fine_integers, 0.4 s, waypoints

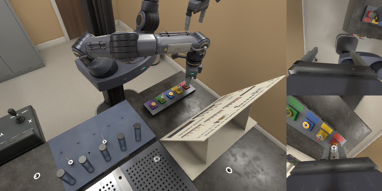R 470 101 64, 0 0 -100, -59 80 0, 23. L 311 302 239, 0 0 -100, 0 -100 0, 110. Base. Camera 762 -464 664, -48 43 -77, 67 74 0
46989,10051,6386,-9827,29832,-43,2251,31083,30170,23920,31410,-4,-21,11000,0,0,0

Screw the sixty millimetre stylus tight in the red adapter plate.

46943,10035,6426,-11360,29310,-80,0,31093,30164,23898,31422,-1,-13,11000,4,2,4
